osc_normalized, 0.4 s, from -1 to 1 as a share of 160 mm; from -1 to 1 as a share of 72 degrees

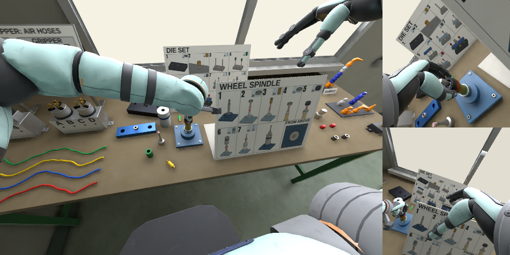R 378 -313 385, 12 46 -88, 97 -26 0, 81, tips 13 -10 103, 18 89 104, 3 90 105. L 469 -116 128, 0 0 -100, -99 15 0, 30, tips 11 -18 104, 21 -60 105, 5 -60 105. Base. Head -15 44. Camera 147 -25 492, 59 -19 -79, -26 -96 4

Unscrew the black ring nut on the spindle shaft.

[0.001, 0.003, 0.000, 0.000, 0.000, 0.000, -1.00, 0.000, 0.000, 0.000, 0.000, 0.000, 0.000, 0.000, 0.000, 0.000, -0.002, 0.008, -0.001, -0.005, 0.005, -0.662, 0.15, 0.004, 0.015, 0.000, -0.007, -0.006, 0.000, -0.001, -0.016, 0.001, 0.000, 0.000, 0.000, 0.000, 0.000]
